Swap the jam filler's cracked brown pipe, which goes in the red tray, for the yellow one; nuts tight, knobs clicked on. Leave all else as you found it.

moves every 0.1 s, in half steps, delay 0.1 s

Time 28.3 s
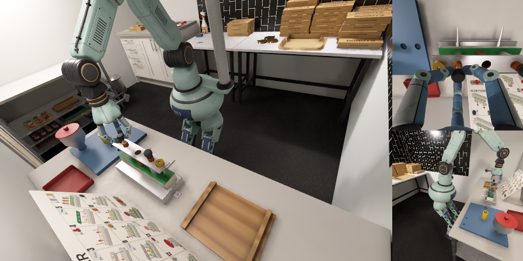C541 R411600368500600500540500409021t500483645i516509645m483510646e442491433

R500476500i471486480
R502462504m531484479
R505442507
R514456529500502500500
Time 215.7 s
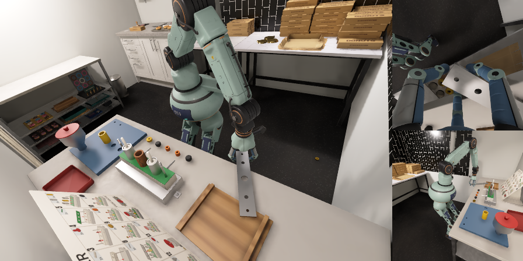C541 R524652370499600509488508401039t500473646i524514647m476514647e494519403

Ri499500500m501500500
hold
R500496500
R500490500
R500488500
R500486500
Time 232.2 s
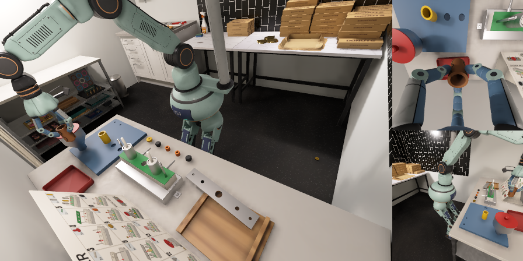C541 R355589372500600500541500409032t500477646i520512646m478513646e418504429

R446574446
R459582447
R473586459
R484584472
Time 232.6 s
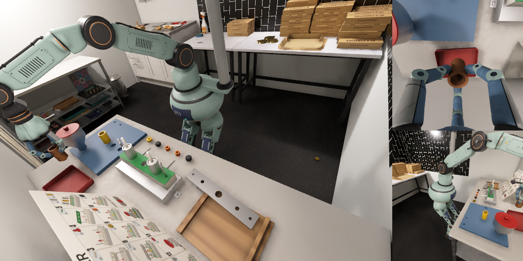C541 R343605361501600501541500409032t500477646i520512646m478513646e406524419

R494568483
R500542493
R501522498
hold
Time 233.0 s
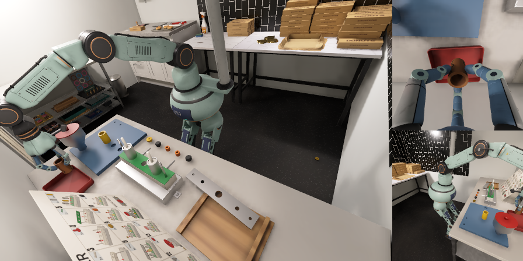C541 R342618358500600500541500409032t500477646i520512646m478513646e403534415

hold
hold
hold
R501512498
R503528495
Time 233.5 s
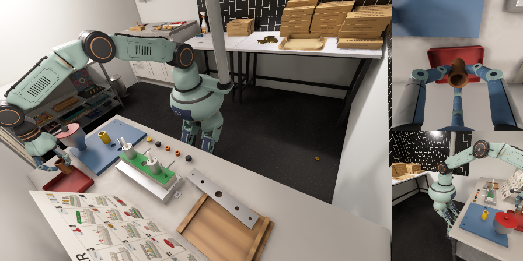C541 R342618358500600500541500409032t500477646i520512646m478513646e403534415

R503548495
R503558495
R502552497
R502540501
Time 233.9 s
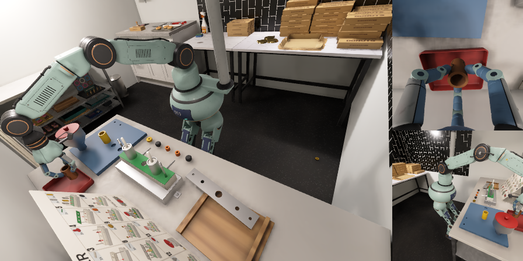C541 R342629357500600500541500409032t500477646i520512646m478513646e402539414

R502526501
R500518500t500511496i487492494m514491494
R500510500t500504498i495497498m505497498
Rt500499500i501501500m499501500
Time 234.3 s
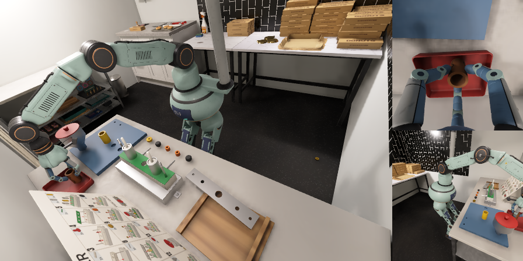C541 R343634357500600500541500409032t500477646i521512646m478513646e401542413

Rt500497500i503502500m497502500
Rt500495500i504502500m496502500
Rt500492500i506503500m494503500
Rm496502500
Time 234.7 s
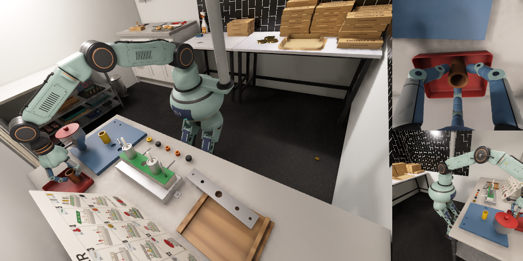C541 R343635357500600500541500409041t500473646i524514646m475515646e401542413

Rm498501500
Rt500499500
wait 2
R500490500
R500478500
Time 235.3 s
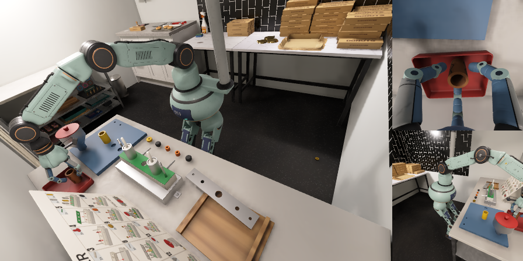C541 R343635357500600500541500409049t500467646i528517646m472516646e401542413

R500466500
R500458500
R498440499
R499424502
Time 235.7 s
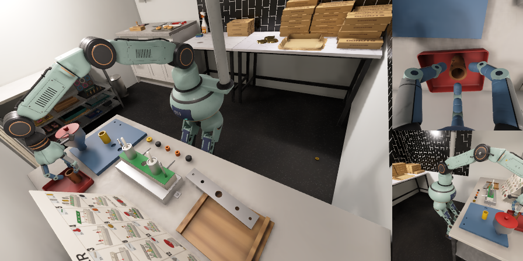C541 R343628357500600500541500409049t500467646i528517646m472516646e402538414

R503412515
R507412532
R513436561
R521470588t500499500i501500500m499500500
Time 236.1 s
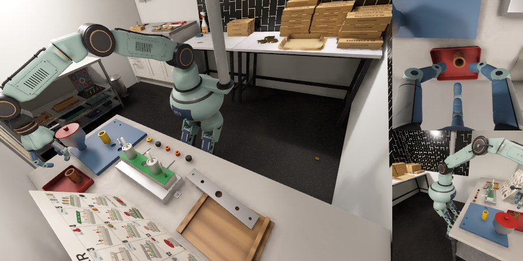C541 R343610360499600500541500409049t500467646i528517646m472516646e405527418

R524488604
R526496607
R525500605
R524500604
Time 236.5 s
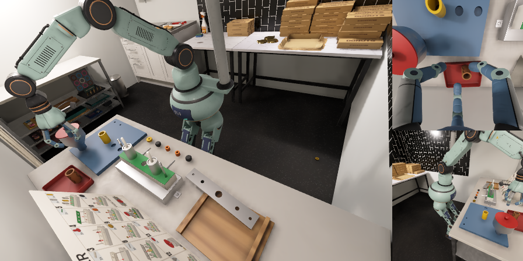C541 R348606381499600499541500409051t500467646i529517646m471516646e411509430

R523502605
R522508603
R519530583
R516550560
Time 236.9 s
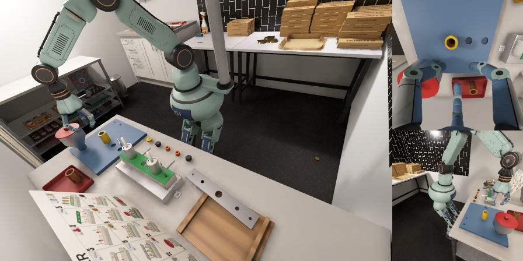C541 R353607404499600499541500409051t500466647i529517646m471516646e417499441

R508552535
R503540515
R501522503
hold
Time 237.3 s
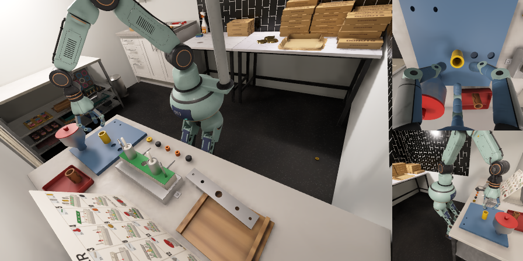C541 R355616413500600500541500409051t500466647i529517646m471516646e415499443

hold
hold
hold
R500512500
R501524503
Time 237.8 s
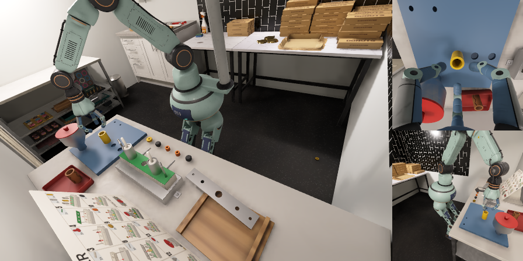C541 R355617413500600500541500409051t500466647i529517646m471516646e415500442

R502540504
R502548504
R501548503
R500542500
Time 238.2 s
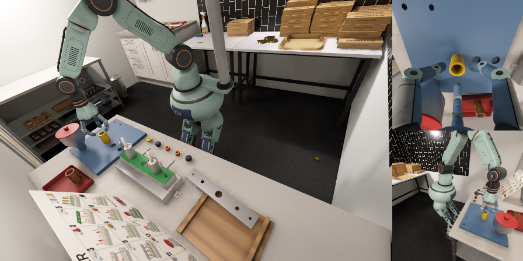C541 R355625414500600500541500409051t500466647i529517646m471516646e411503441

R500532500
R500524500
R500512500
hold
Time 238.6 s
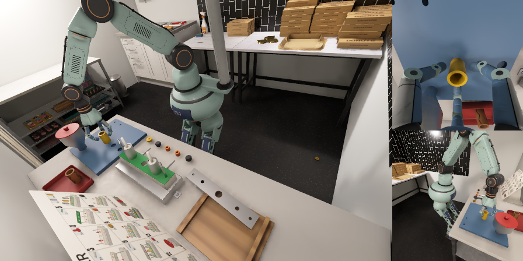C541 R355633414500600500541500409051t500466647i529517646m471516646e408507439

hold
Rt500505500i496498500m504498500
hold
Rt500505500m504498500
Rt500505500i496498500m504498500
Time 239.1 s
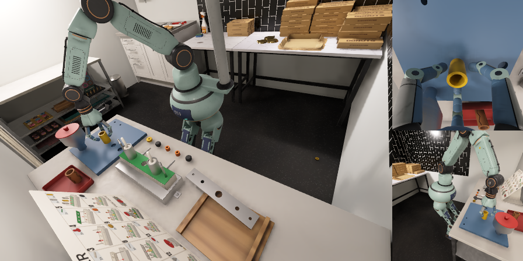C541 R355633414500600500541500409045t500470646i527515646m473515646e408507439

Rt500505500i496498500m504498500
Rt500505500m504498500
Rt500500501i496498500m500500501
Rt500499500i496498500m499500500
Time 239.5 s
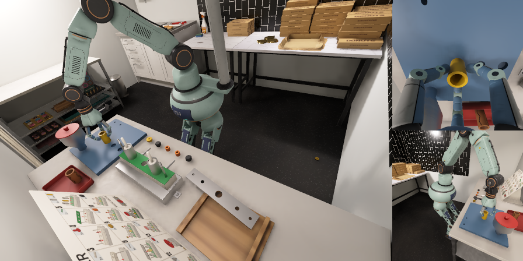C541 R355633414500600500541500409036t500475647i522513646m477514647e408507439

Rt500502499i501500500m501499499
Rt500508497i494496497m509495496
Rt500513495i488493494m515491494
Ri486492494m515491494
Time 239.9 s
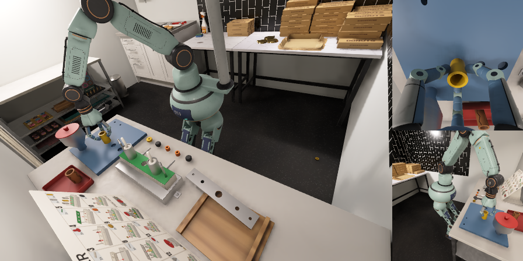C541 R355633414500600500541500409035t500475647i522512646m477514646e408507439

hold
Rt500511496i487493494
hold
Rm515491493
hold
R500498500
R500488500
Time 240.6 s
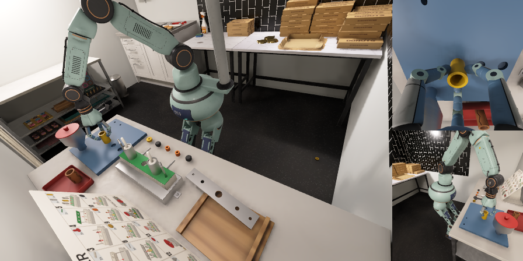C541 R355633414500600500541500409032t500477646i520512646m478513646e408507439

R500474500
R500454500
R500436500
R500414500t500512495i486493494m516490493
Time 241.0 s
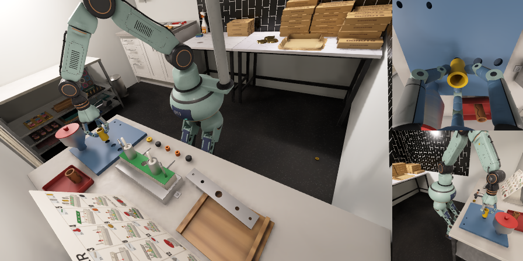C541 R355626414500600500541500409032t500477646i520512646m478513646e410504440

R501398498t500514494i484492492m518489491
R509394489t500515493i482491491m520488490
R524400479
R544416463t500515494
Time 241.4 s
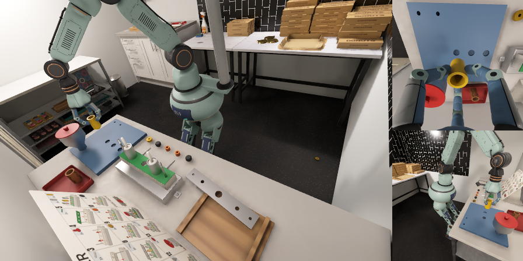C541 R357604412499600500541500409032t500477646i520512645m478513646e420495445

R559436449
R573456438
R580468433
R583476432
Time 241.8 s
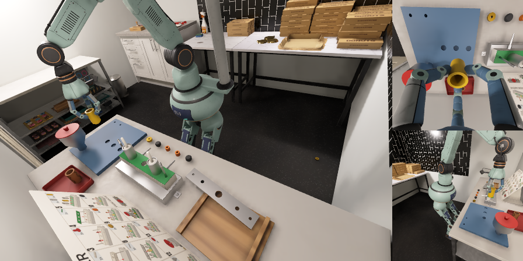C541 R371591401499600500541500409032t500477646i520512645m478514646e432489446

R583478432
R582480430
R581482431
R581486431
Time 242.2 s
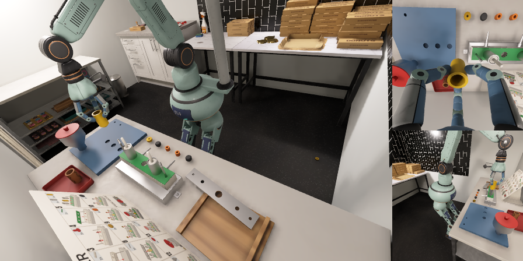C541 R389587386499600500541501409032t500477646i520512645m478514646e440487445

R582490430
R585496429
R583498432
R583500432
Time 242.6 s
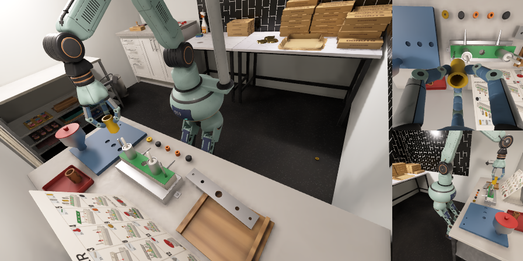C541 R407585371499600500541501409032t500477646i520512645m478514646e444487441

R581506431
R568526442
R551548460
R526550478
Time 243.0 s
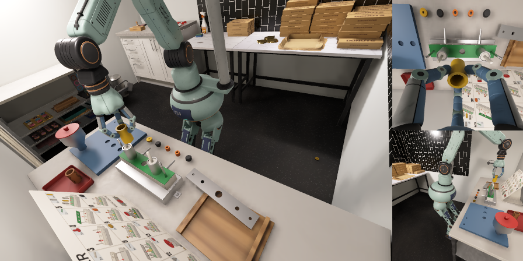C541 R423588358499600500541501409032t500477646i520512645m478514646e447490434

R509540492
R500520500
hold
hold
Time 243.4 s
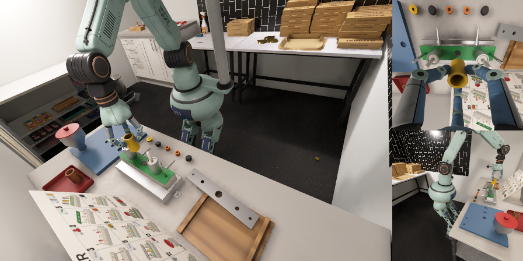C541 R426595356500600500541500409032t500477646i520512645m478514646e447492429

R500500500
hold
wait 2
R500516500
R500536500
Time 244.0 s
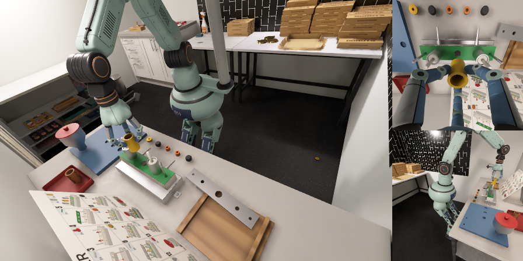C541 R426596356500600500541500409032t500477646i520512645m478514646e447492429

R500558500
R500572500
R500566500
R500546500
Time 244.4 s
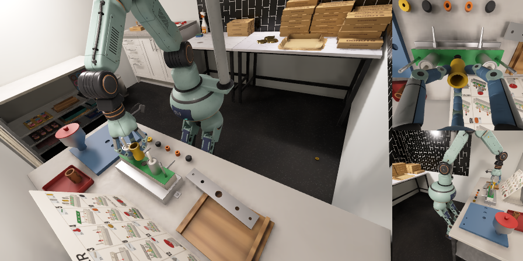C541 R426609356500600500541500409032t500477646i520512645m478514646e445496424

R500530500
R502522501
R500516500
R500514500
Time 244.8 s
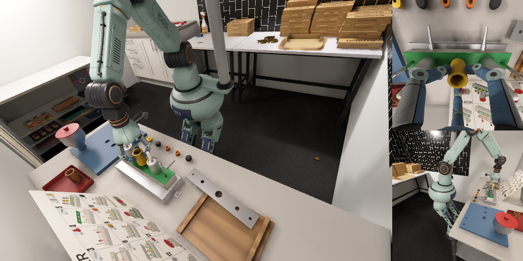C541 R426616356500600500541500409032t500477646i520512645m478514646e444498421

R500508500
hold
R500500500i483491492m521489490
hold
